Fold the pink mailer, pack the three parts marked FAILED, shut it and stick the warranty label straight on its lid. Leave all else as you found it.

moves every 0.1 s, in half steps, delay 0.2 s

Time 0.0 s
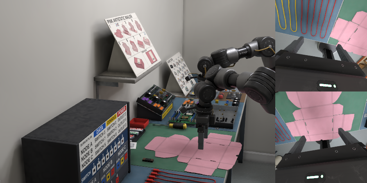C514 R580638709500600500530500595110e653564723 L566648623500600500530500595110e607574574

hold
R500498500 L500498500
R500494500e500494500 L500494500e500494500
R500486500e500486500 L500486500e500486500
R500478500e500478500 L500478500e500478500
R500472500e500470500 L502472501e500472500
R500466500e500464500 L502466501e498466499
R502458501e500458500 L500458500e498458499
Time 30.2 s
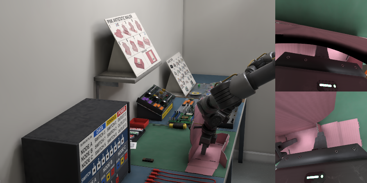C514 R593677728451587509536511593000e667602773 L579691692489596527539480590000e586595619

L503426460509554524523
L494408428511570531500e454430372
L490418404511574531534e466428359
L482440391511574531500e485436348
L476456386511574531512e503444347
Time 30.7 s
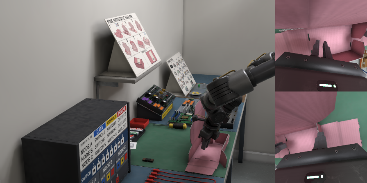C514 R593677728451587508535511593000e667602773 L579678683485592537570484570020e580587605

L462472398512578527500
L445486421513582520500
L422508454513586512500
L414528490511584506500
L439554531507558500500
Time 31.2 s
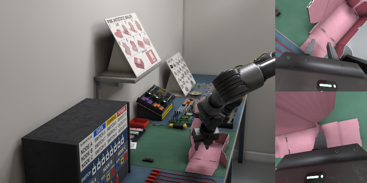C514 R593677728451587508535511593000e667602773 L569670659496584554599498510040e579574574

L474574561503528500500
L500576563
L510560550500494500500e510546560
L520540530500462500500
L529522515497424500500
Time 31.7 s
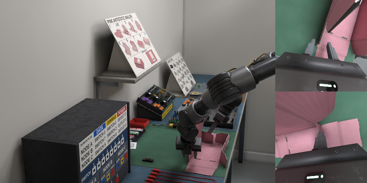C514 R593677728451587508535511593000e667602773 L560684668514582556597500476040e578581592

L531510509490400497500
L528502509482398494488e519532492
L528504516476402489500e508528539
L524504521475408486478e506528572
L519504524476416482500e508528589
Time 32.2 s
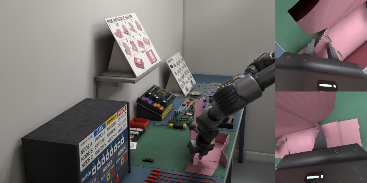C514 R593677728451587509536511593000e667602773 L567688672480587546591499542039e583590588

L514506521480424477492e513526595
L511510518484434478500e516524588
L506514515489446484490e516518572
L504518511494468491500e512514547
L497522500e509510522
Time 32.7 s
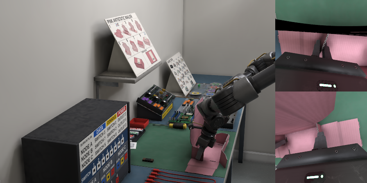C514 R593677728451587508535511593000e667602773 L571689676474596514546499589005e586597607

L495524496498498496500e507508508
hold
hold
hold
hold
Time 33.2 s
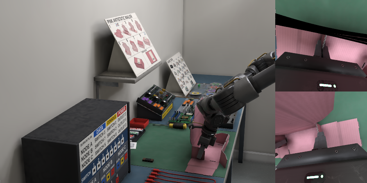C514 R593677728451586509536511593000e667602773 L572689678474596511537500593002e588598613

R514484531489498494500
R536460562478496493500
R549454595470496493500e580456603
R556474608469496491500e592456600 L495522496
R554504614469496491500e597464584 L495518496503498492500
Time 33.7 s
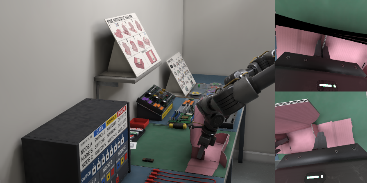C514 R598672735452588500534519592000e672600779 L572689678474596511537500593002e588598613

R551532609469496494500e594480561 L495512494509500492500
R543560595474496495500 L495508494513500490500
R536576578478498496500 L495504494512500491500
R522578547 L495502496508498493500
R510568517496500499500
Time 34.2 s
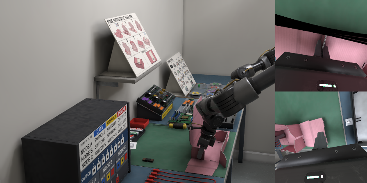C514 R611677760457587477533539586000e694593797 L572689677478596517537492592002e587598608

R497544490
R493520480
R489502472
R488496473
R490484477
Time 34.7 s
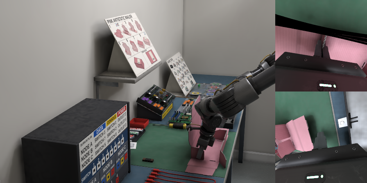C514 R613689762458587473533542584000e695598794 L571689677480596518536490593002e587598606

R492470484500500500510 L498504499
R495456484500500500509e495478514 L498510499496500502500
R491450478500500500528 L498514499490500503500
R487448468 L498520499486502505500
R482454461498500499540 L500524500486502502500
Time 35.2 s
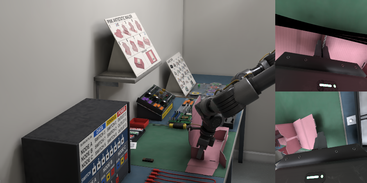C514 R611682757458587474534542584005e694597794 L571689677478596517536492593002e587598606

R480464457 L500524500
R478472456498500499530
R478484456
R478492456500498500504
R478502453
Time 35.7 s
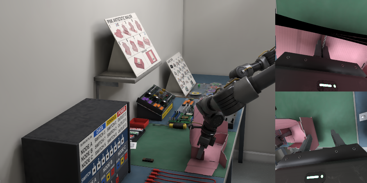C514 R608672748458587473534542584069e690594795 L571689677474596510536500593002e588598612

R475512446
R474520445
R476522449500500497493
R480518457e472512474
R483514467500500500491e476508479
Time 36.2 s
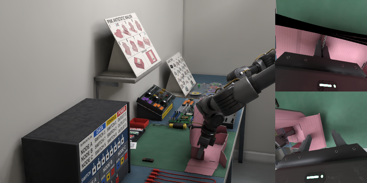C514 R603673736457586473533542585062e683598789 L571689677474596510536500593002e588598612

R485510471503500500500
R485510471505500496491
R483512467513500492500
R482518464522500491500
R482528464530500487500
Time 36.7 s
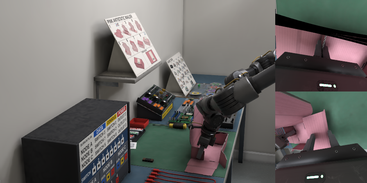C514 R600675728459588476534539585043e677600783 L571689677474596510536500593002e587598612

R484540468535500484492
R487550478532498484500
R491560486527498488489
R494568495517498490500
R491508508498500499509 L490508503498500499500 B500500500
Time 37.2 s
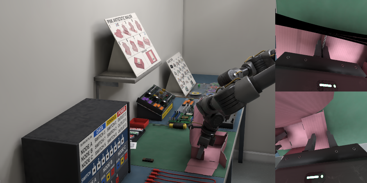C514 R598674724468595503537510592034e660598770 L571689677474596510536500593002e588598613

R489508504
hold
hold
R499508502
R500508503505500496508 L496510499
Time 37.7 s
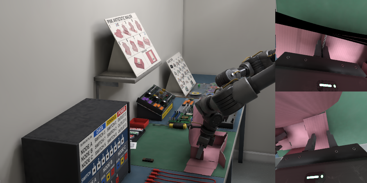C514 R596674724469595503537509592037e658598768 L570689678474596510536500593002e587598613

R500506507518498489500 L496514499
R500504510525498487512 L496518499
R502506514
R502510514501500498510
R504514518486500505500
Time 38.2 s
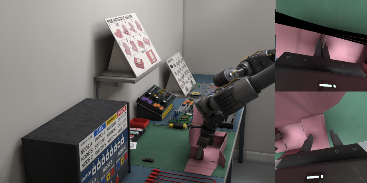C514 R597674725474596513537497593057e654596763 L571689678474596510535500593002e588598613

R502518514474500508500
R503522512466500512500 L496518499
R500522507462500514493e571518562
R497520500463500512500
R494518498471500508500
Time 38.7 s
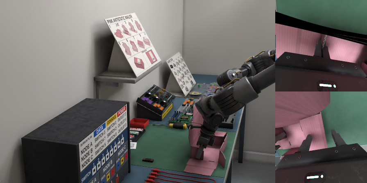C514 R598675726466594496536517592067e662598771 L570689678474596510536500593002e588598613

R496514499485500504500
hold
hold
hold
hold
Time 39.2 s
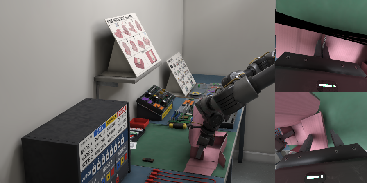C514 R597677726461590480535535587060e672601778 L571689678474596510535500594002e588598613

R495508494503500500489
R491508486507500498485
R489510482509498494500
R489516484515498494487
R493526490523500490500
R493534490530500487490
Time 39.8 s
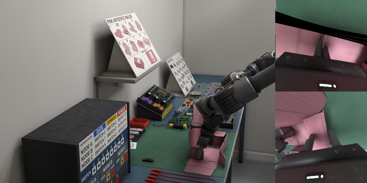C514 R596676724461590482535532588047e670601776 L571689678474596510535500594002e588598613

R494542495534500485500
R498552506534500485485
R498560509527500488500
R498566513524498491500
R481574518528500506500e490516467 L496518499
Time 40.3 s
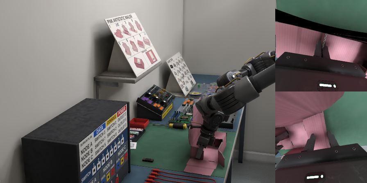C514 R596676722468595500537512592041e660599766 L570689678474596510535500594002e588598614

R488508503498500499510 L490508503500500497500
hold
hold
R499510502511500496490
hold
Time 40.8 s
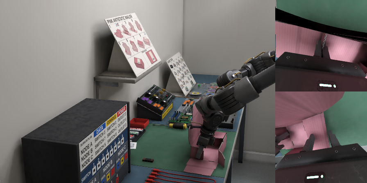C514 R595676722468595498537515592051e660600767 L570689678474596510535500594002e587598613

R504506508 L497508498500500500500
hold
R501510508
R505508506495502504511 L498512499
R509504504478504509500 L498516499
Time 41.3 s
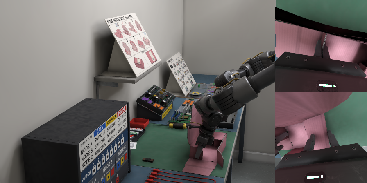C514 R594676721469595501537511592042e658599766 L569689678475596510535500594002e587598613

R513502502465504513508 L498518499
R506498502461502515500
R499498502465500513500
R494498498470500513500
R492500497480500510500
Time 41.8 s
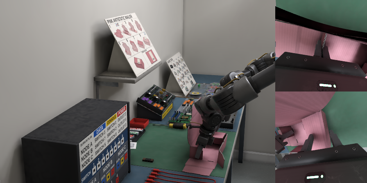C514 R597676721461591484537531587054e669603774 L569689678474596510535500594002e588598614

R496502499489500504497
hold
hold
hold
hold
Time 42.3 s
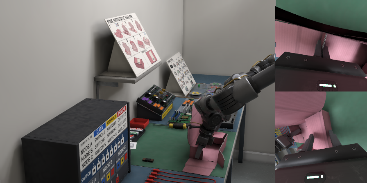C514 R596675721455584471535547581051e677605778 L569689678474596510535500594002e588598614

hold
hold
R497504500
R496504499
hold
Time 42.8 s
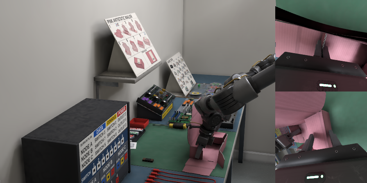C514 R596675721455584471535547581051e677605778 L569689678474596510535500594002e588598614

R496504499
hold
hold
R497502500
R495502496
R492502491
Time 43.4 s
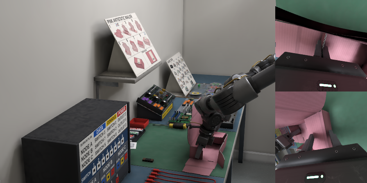C514 R596676721455584471535546581051e677605778 L569689678474596510535500594002e588598614

R490502487
hold
hold
R492502494 L497518498
hold
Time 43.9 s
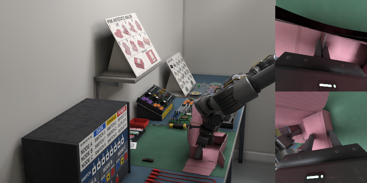C514 R595676720455585472535546582052e675605777 L570689678474596510535500594002e588598613

R492504494500500500496
R492508494511498496500e477490487
R490514493523498490493
R490520493531498486500
R489524492531498486491
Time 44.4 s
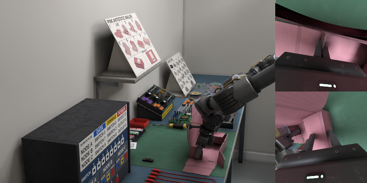C514 R595676720456586474536543583048e674605776 L569689678474596510535500594002e588598613

R492530494532498487500
R492534494528500489490
R496534499527500491500
R497530498522500491500
R497522498513498492500
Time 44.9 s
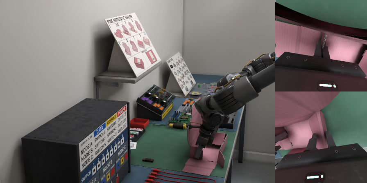C514 R596680721468595500539514591029e661602765 L569689678474596510535500594002e588598614

hold
R497508498498500499500
hold
R497506498 L498518499
R488510503504500508500
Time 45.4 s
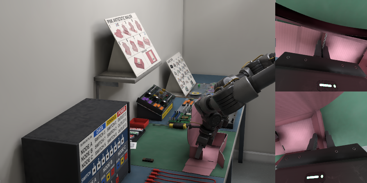C514 R595683721472596510539502592027e657602759 L569689678474596510535500594002e588598614

R470518510512500524500e508502509
R452522517518500536500e509500514
R444522521519500544500e505496514
R454516521514500538479
R477508517
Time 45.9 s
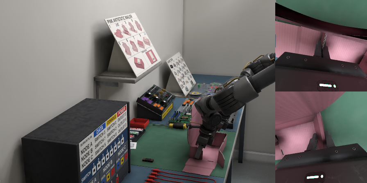C514 R592685723460590517539500592027e658602760 L569689678474596510535500594002e588598614

R492502514502500507500
hold
hold
hold
hold
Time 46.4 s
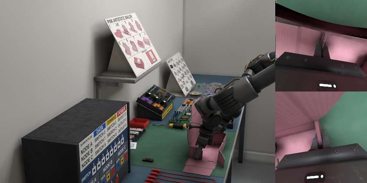C514 R587686727445581522538501593009e659601764 L569689678474596510535500594002e588598613

hold
R494502498500502500503
L500518500
R494508498
R496514499
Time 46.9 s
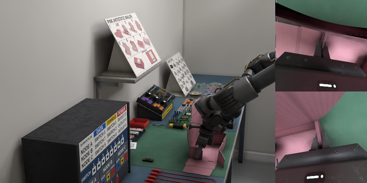C514 R587686727445581522538500593011e659601763 L569689678474596510534500594002e588598613

R496522499
R497526500
R498528499
R497532500
R497534500
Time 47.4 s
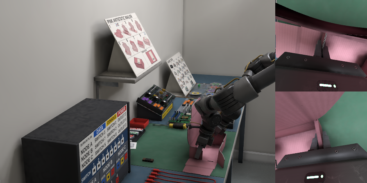C514 R586688727445581522538501592012e659602762 L569689678474596510535500594002e588598613

R496532499
R496530499
hold
R496522499
R494510501
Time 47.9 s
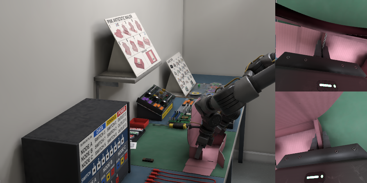C514 R587689727447582521538501592013e659602761 L569689678474596510535500594002e588598614

R494504501504500505494
hold
hold
hold
R494508498
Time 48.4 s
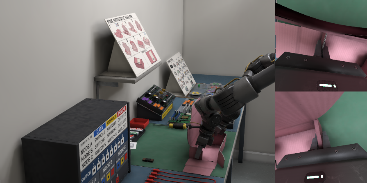C514 R587689727447582522538500592011e659602762 L569689678474596510535500594002e588598613

hold
hold
L500514500500502497520
L502510501500502497534
L503500502
L503484502
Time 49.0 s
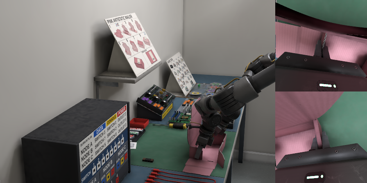C514 R587689727447582522538500592009e659602762 L569689678474596510535500594002e588598613

R494508498 L503484500
hold
hold
hold
hold
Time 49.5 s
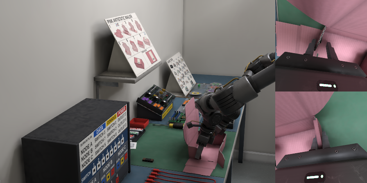C514 R587689727447582522538500593009e659602762 L570688678475596510535500594036e587598613

hold
L497504500
hold
hold
R496508499 L499502502
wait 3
L518494513508532516504
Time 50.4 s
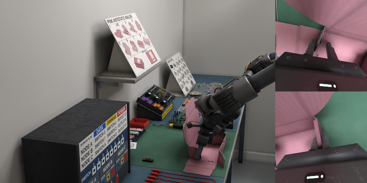C514 R587689727447582522538500593009e659602762 L570688678475596510535500594036e587598613

L539486525519560532510e490494437
L541486531529562535500
L523490535535540527500
L504496538535518517500
L494496538531504509500
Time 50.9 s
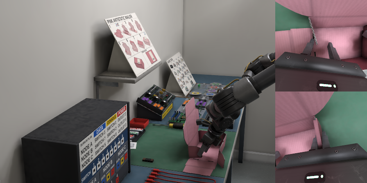C514 R587689727447582522538500593009e659602762 L576686683465588532563497577046e586597604

L488496536523498503500
L486496532516498499500
L485500526510498497500
L484502521504498498500
L488502516
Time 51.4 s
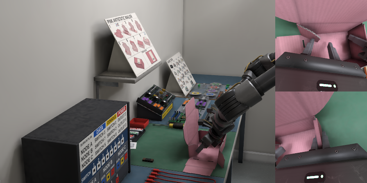C514 R587689727447582522538500593009e659602762 L575684692462578550566485573046e588599599

L490502510e496496515
L492502507
L493502502
L493500502
hold
